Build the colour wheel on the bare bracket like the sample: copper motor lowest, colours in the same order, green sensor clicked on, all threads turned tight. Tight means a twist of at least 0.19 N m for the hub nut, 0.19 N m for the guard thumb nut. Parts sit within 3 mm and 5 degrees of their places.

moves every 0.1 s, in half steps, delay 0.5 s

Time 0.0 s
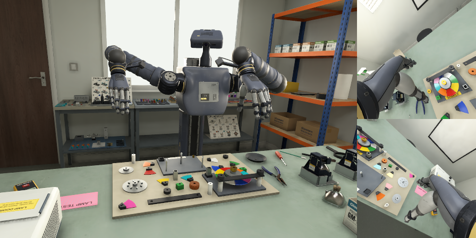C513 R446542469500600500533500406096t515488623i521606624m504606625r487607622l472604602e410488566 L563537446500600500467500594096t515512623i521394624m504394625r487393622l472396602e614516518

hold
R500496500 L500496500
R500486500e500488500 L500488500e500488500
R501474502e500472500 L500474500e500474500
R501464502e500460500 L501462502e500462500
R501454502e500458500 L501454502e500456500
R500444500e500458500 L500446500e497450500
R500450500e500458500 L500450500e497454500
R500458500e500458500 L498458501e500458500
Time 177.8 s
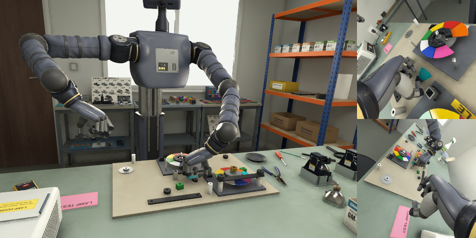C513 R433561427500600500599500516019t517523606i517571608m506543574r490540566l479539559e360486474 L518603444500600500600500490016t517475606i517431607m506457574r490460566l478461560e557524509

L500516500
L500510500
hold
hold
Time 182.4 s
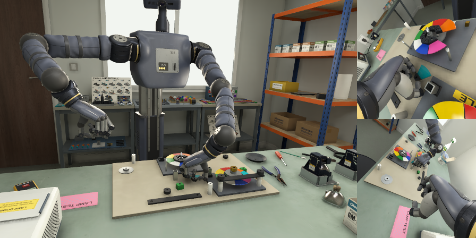C513 R433561427500600500599500516019t517523606i517571608m506543574r490540566l479539559e360486474 L518605444501600499595499469017t517476606i517431607m506457574r490460566l479461559e543523503

hold
hold
L498502501
L500502503500502500500
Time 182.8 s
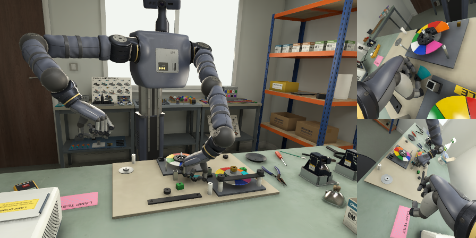C513 R433561427500600500599500516019t517523606i517571608m506543574r490540566l479539559e360486474 L518605445500600500593500463017t517476606i517431607m506457574r490460566l479461560e536521501

hold
hold
hold
R500502500 Le521504505
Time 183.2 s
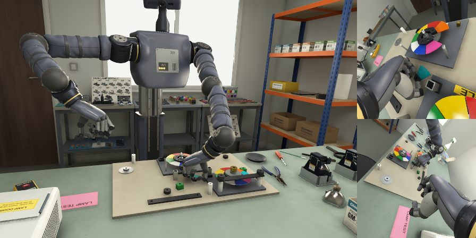C513 R433561427500600500599500516019t517523606i517571608m506543574r490540566l479539559e360486474 L518605445500600500593500463017t517476606i517431607m506457574r490460566l479461560e536521501

R500508500 Le540510507
R501516502e500516500 Le549516509
R501522502e500522500 L500498500e546520508
R500524500e498524501 Le540520507
R500524500e500524500 Le531518505
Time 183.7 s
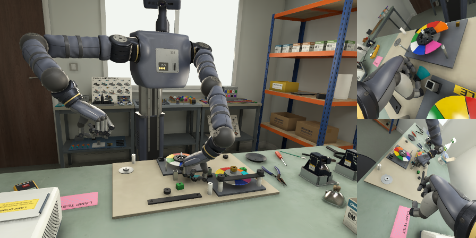C513 R433561427500600500599500516019t517523606i517571608m506543574r490540566l479539559e360486474 L518605445500600500593500462017t517476606i517431607m506457574r490460566l479461560e537522501

R500518500e500520500 L500500500e521514502
R500512500e498512501 Le511508502
hold
L501500502
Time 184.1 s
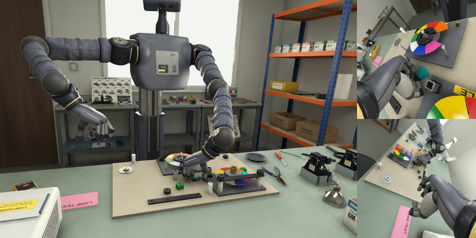C513 R433565427500600500599500516019t517523606i517571608m506543574r490540566l479539559e360490474 L518605445500600500593500462017t517476606i517431607m506457574r490460566l479461560e547526503

hold
hold
hold
L500504500500504500500
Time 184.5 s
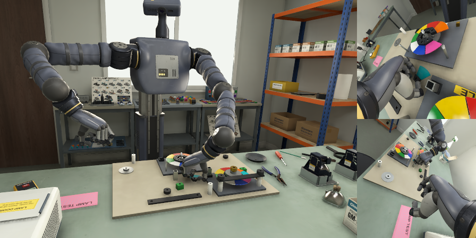C513 R433568427500600500599500516019t517523606i517571608m506543574r490540566l479539559e360493474 L518605445500600500593500462017t517476606i517431607m506457574r490460566l479461560e550527503

L500506500500506500500
L498504501500504500500
L500500500500502500500
hold
hold
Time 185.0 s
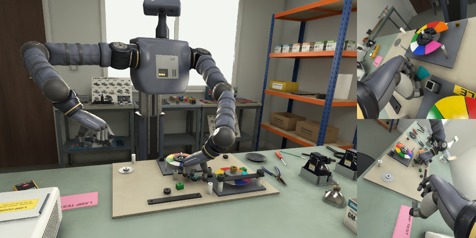C513 R433568427500600500599500516019t517523606i517571608m506543574r490540566l479539559e360493474 L518605445500600500592500462017t517476606i517431607m506457574r490460566l479461560e549528503

hold
Lt500496500i500504500
hold
Lt501496500i501505500
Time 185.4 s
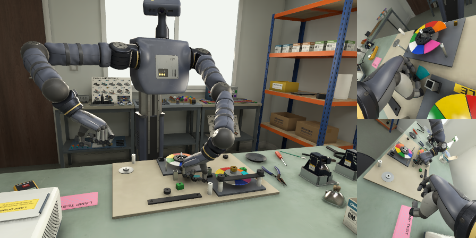C513 R433568427500600500599500516019t517523606i517571608m506543574r490540566l479539559e360493474 L518606445500600500591500459017t517476606i517431607m506457574r490460566l479461560e547528503

Lt501497500i501505500
Li500502500
Lt500501499l500500499
Lm500500498r500499498l500500498
Lt499499500i500503499m500500497r500500497
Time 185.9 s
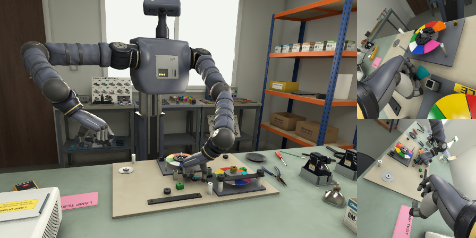C513 R433568427500600500599500516019t517523606i517571608m506543574r490540566l479539559e360493474 L518606445500600500591500459012t517472606i517434607m506457574r490460566l479461560e547527503

Lt500498500m500500497l501500497
Lm500500497r500500497
Lt500498500
Li500502500r500499498
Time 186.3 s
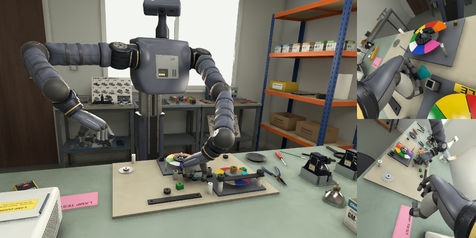C513 R433568427500600500599500516019t517523606i517571608m506543574r490540566l479539559e360493474 L518606445500600500591500459011t518472606i518436608m506457574r490460566l478461559e547527503

hold
L502500499500498500500
L502500499500490500500i500503499m500499499
L500500500500480500500t500498500
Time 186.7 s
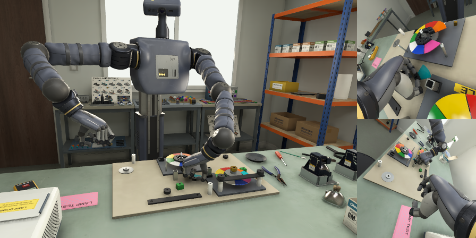C513 R433568427500600500599500516019t517523606i517571608m506543574r490540566l479539559e360493474 L518606445500600500591500459009t517471606i518438607m507457570r490460562l479461556e547527503

L501500502500474500500
R501498502 L501500502500476500500t500499499
L501500502500486500500i500501500
Lt500501500i500499500
Lt500503500i500498500
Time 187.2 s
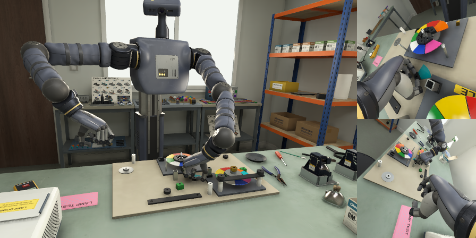C513 R433568427500600500599500516019t517523606i517571608m506543574r490540566l479539559e360493474 L518605445500600500594500466008t517470606i518438608m507456569r490459561l479461556e551528504

Lt500504500i500496500
Lt499505500i499495500
Lt500503500i499494500m500501503r500500502l500500502
Lt500502500m500501504
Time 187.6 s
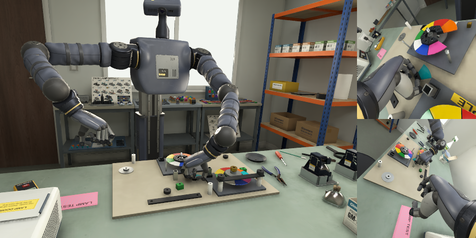C513 R433568427500600500599500516019t517523606i517571608m506543574r490540566l479539559e360493474 L518605445500600500597500477008t517470606i518438608m507456568r490459561l479461556e556529507

Lm500500505
L500498500r500500502l500500502
R500500500 L500496500
L501496502500510500500r500500502
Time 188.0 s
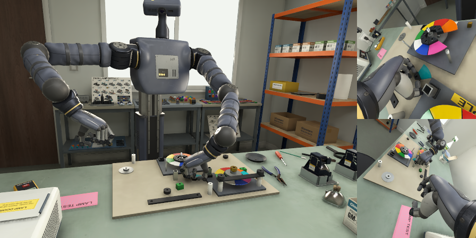C513 R433568427500600500599500516019t517523606i517571608m506543574r490540566l479539559e360493474 L518605445500600500597500477016t517475606i517432608m507456569r490459561l479461556e556529507

L501498504500520500500l500500501
L498500504500524500500r500501501
L498500504500524500500r500501501
L499500506500524500500
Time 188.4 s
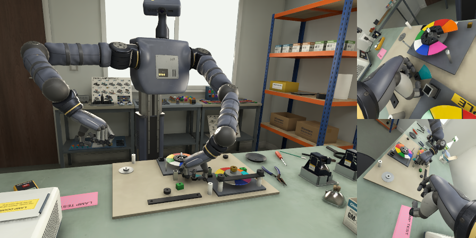C513 R433568427500600500599500516019t517523606i517571608m506543574r490540566l479539559e360493474 L518605445500600500597500477017t517476606i517430608m507456574r490459564l479461558e556529507

L499500506500522500500
L500498503500514500500
hold
hold
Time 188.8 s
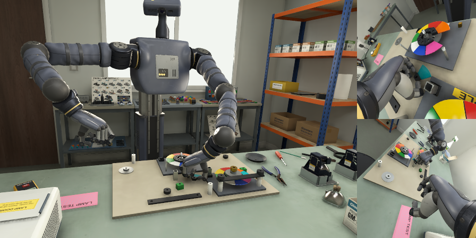C513 R433568427500600500599500516019t517523606i517571608m506543574r490540566l479539559e360493474 L518605446500600500593500464017t517476606i517430608m507456574r490460565l479461559e552528505

hold
L501504502500508500500
L501506504500516500500
L500504503500512500500
